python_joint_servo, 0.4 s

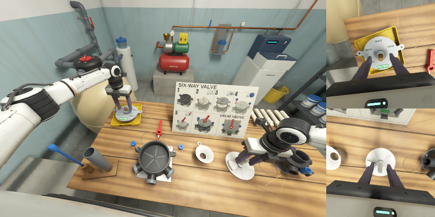R joints 97 67 -123 115 80 -65 49, 378 -331 58, 0 0 -100, 0 -100 0, 46. L joints 75 35 -79 53 78 -85 19, 596 332 83, 0 0 -100, 3 -100 0, 66. Torso joints 398. Base. Head 9 46. Camera 150 12 588, 69 11 -72, 16 -99 0
right.servo_j([1.695, 1.173, -2.155, 2.006, 1.403, -1.129, 0.858])
right.gripper.move(0.046)
left.servo_j([1.301, 0.608, -1.374, 0.923, 1.369, -1.476, 0.336])
left.gripper.move(0.066)
torso.move(0.398)
base.move(0.000, 0.000, 0.000)
head.move(0.156, 0.804)

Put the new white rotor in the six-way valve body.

right.servo_j([1.687, 1.168, -2.154, 1.999, 1.401, -1.124, 0.859])
right.gripper.move(0.000)
